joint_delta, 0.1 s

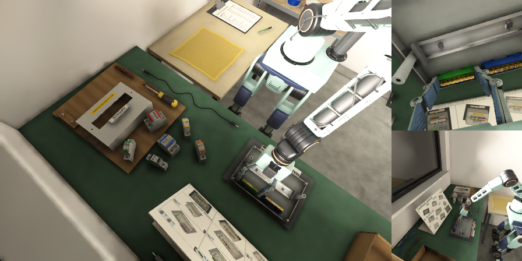R joints -47 48 -34 108 60 16 -29, 584 167 38, 40 0 -92, 0 100 0, 80. Torso joints 409. Base. Camera 830 46 755, -36 -23 -91, -63 77 6

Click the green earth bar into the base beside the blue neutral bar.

R503499503502501497497508 B500500500
